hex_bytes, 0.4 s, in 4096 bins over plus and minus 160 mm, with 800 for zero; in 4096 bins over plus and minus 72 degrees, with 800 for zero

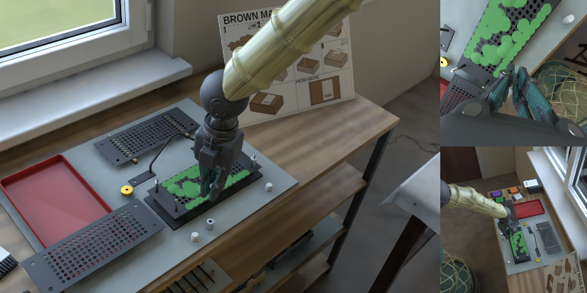R 51 698 663, -1 100 0, 90 1 -44, 8. Base. Camera 798, 6 66 75, 100 -9 0

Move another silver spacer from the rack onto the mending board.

85196EA7C800800800F27800800800
